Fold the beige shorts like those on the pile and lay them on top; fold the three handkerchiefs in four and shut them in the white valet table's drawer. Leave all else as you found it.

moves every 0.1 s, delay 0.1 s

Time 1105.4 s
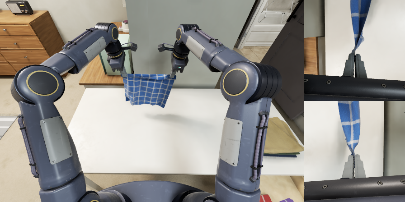C548 R526615394486598515502486599002e555554309 L465615395514598514498514401003e429560314 E500549

hold
hold
hold
hold
hold
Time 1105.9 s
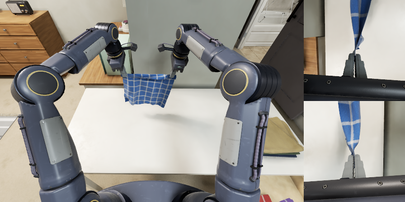C548 R526615394486598514501486599002e555554310 L465615395514598514498514401003e429560314 E500549

hold
hold
hold
hold
hold
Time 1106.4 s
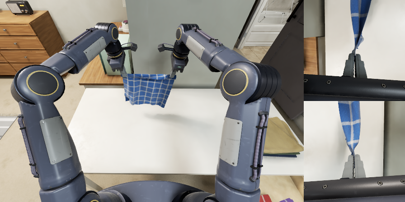C548 R526615394486598514501486599002e555554310 L465615395514598514498514401003e429560313 E500549

hold
hold
R500510506501500500500 L500510505501500500500
R500521513503500500500 L499521512503500499500
R500527514503500500500 L499528513503500499500
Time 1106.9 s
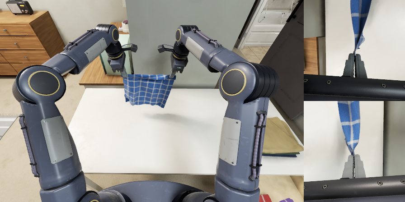C548 R525618396486598515501485599002e554555311 L465618397514598515498515401003e429560315 E500549

R500525509503500500500 L499526508503500500500
R500524504503500500500 L500524503503500500500
R500524501503500500500 L500525501503499500500
R500525495500500500500e497504504 L500526496500499500500
R500526490497500500500 L500526490497500500500
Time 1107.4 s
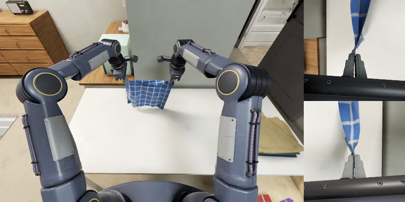C548 R525632400486597520501480598002e554558314 L465632401514597519499520402003e428564317 E500549

R500523485496500500500 L500523485496500500500
R500521481495500500500 L500520481495500500500e492504501
R500517477495500500500 L500517478495500500500
R500513476496500500500 L500513476495500500500
R501510473496500500500 L500510473496500500500
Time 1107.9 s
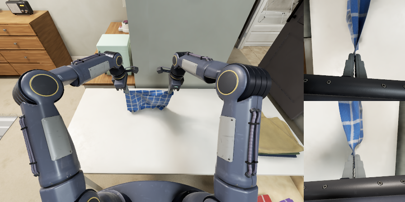C549 R525644391486598512501488599002e555558314 L465644392514598511499512401003e424566317 E500549

R501509471495499500500 L501509470496500500500
R500510470495499500500 L500510470495500500500
R500510471495500500500 L500510471495500500500
R500511473 L500511473
R500512473498500500500 L500513473498500500500
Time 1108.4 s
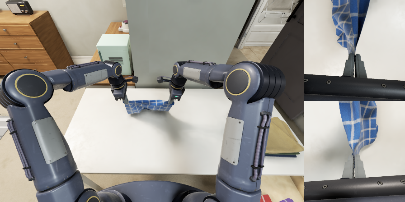C548 R525650377486599504501496600002e557554310 L465650377514599504499504400003e421562312 E500549

R500514475 L500514475
R500514476499500500500 L500514476
R500515475 L500515475499500500500
R500515476499500500500 L500515476
R501515476 L500515476498500500500
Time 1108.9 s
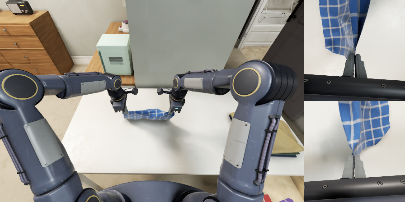C548 R525658364486599502501498600002e558551306 L464658365514599502498502400003e419559308 E500549

R501516476499500500500 L500515476
R500516476 L500515476
R500516476 L500516476
R501515476501500500500 L500516477501499500500
R501515477502500500500 L500515477502500500500
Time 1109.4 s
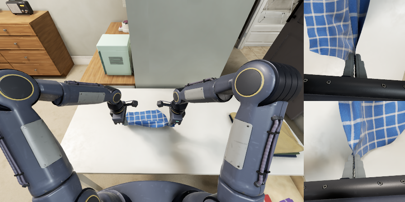C548 R525666352486599501501499600002e559550305 L464666353514599501499501400003e418558306 E500549

R500516477503500500500 L500515477503500500500
R500516478503500500500 L500516477503500500500
R501516478503500500500 L500516478503500500500
R501516478503499500500 L500516478504500500500
R500515477503499500500 L500516478504500500500
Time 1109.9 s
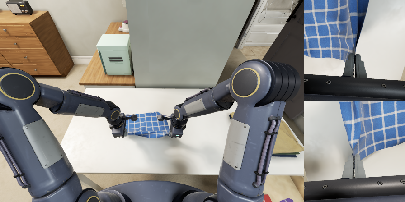C548 R525675340486599506501494600002e556549304 L464675341514599506499506400003e419556305 E500549

R500515477503500500500 L500515478503500500500
R500516477504500500500 L499515477503500500500
R501515478504500500500 L500515478504500500500
R501513480504500500500 L501514479504500500500
R501512482504500500500 L502513479503500500500e579494505
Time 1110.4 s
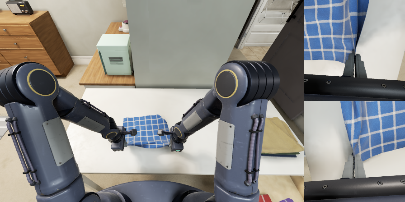C548 R525683329486598513501487599002e549550306 L464684330515598513498513401003e431553307 E500549

R500512482504500500500 L501511480504499500500e590503502
R500513480505500500500 L499511481505499500500e587514502
R500511481505500499500 L497510485506500501500e567520503
R500505489 L498505492e533513502
R500501496 Le510505501
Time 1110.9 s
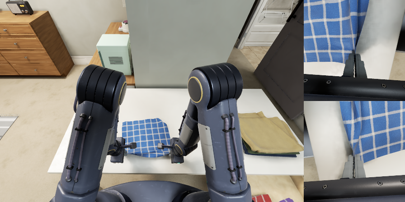C548 R525690320487597520501480598002e534554308 L463690321514597520499520402003e471556309 E500549

hold
hold
hold
L500496502503500500500
L500492504505500501500
L500490504506499501500
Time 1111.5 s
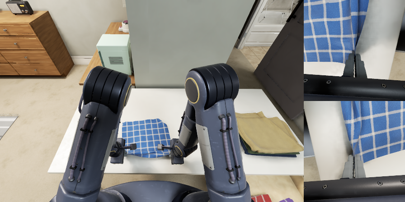C548 R525690320487597520501480598002e532555309 L464690321515597520499521402003e475557308 E500549

L500491503505500500512
L500493501
L499496500501500500522
L500497498
L500498497500500500529
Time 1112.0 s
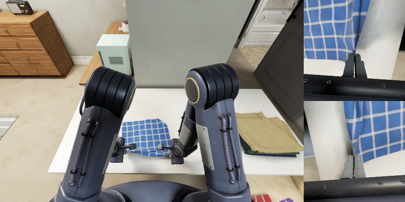C548 R525690320487597520501480598002e532555309 L464686323514595527498528404003e477555305 E500549

L500498496
R500500499 L500498495500500500507
L500496493498499501500
L500494491496499502500
L501492490495499502500
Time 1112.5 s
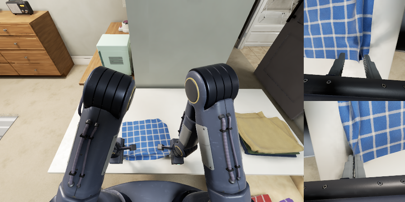C548 R525690320487597520501480598002e532555309 L463684321514596526499527404040e476553303 E500549

L501489489493500502500
L500487490491500503500
L499487492491499504497
L499487495492499505500
L499487495492500505500
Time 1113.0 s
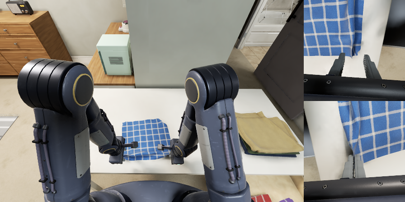C548 R525690320487597520501480598002e532555309 L464679316508599513499513401040e454544298 E500549

L500491496494500503500
L501497497
hold
hold
hold
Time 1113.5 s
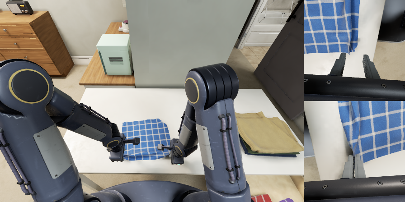C548 R525690320487597520501480598002e532555309 L463675315504600506499506400037e437544297 E500549

hold
L500503509499500501500
L500506520498500501496
L500509524497500501500
L500511522498500502493
L500512518498500502500
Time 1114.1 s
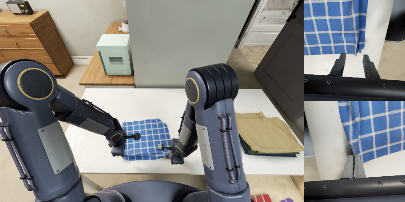C548 R525690320487597520501480598002e532555309 L463677321503600504499504400037e435548302 E500549

L500513515498500502500
L499516512
L500518510500500500496
L500521508
L500522506
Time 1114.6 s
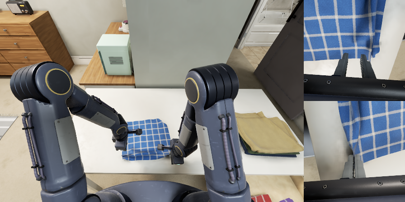C548 R525690320487597520501480598002e532555309 L463686330500600500499500400026e438556312 E500549

L499514503
L500505501
hold
L500499499
hold
L500501499
